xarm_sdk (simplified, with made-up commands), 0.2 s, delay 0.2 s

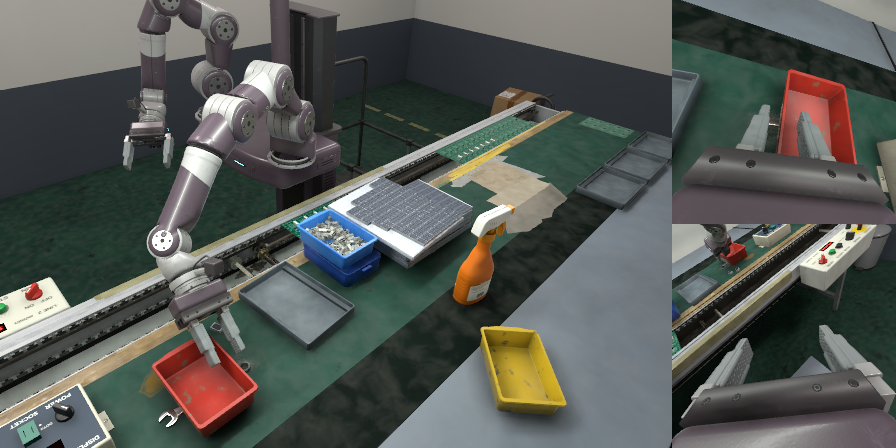R 350 -71 883, 52 69 -50, 77 -64 -7, 94. L 518 564 825, 6 81 -58, 100 0 10, 40. Camera 759 1053 1474, -58 -57 -58, -72 69 4
right.set_servo_cartesian([350.1, -71.3, 883.0, -172.0, -59.8, 43.5])
right.set_gripper_position(850)
left.set_servo_cartesian([518.5, 564.2, 825.0, 170.4, -54.1, 97.9])
left.set_gripper_position(360)

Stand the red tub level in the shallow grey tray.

right.set_servo_cartesian([350.3, -71.2, 882.7, -172.0, -59.8, 43.5])
left.set_servo_cartesian([519.0, 570.9, 818.9, 170.3, -54.2, 97.9])
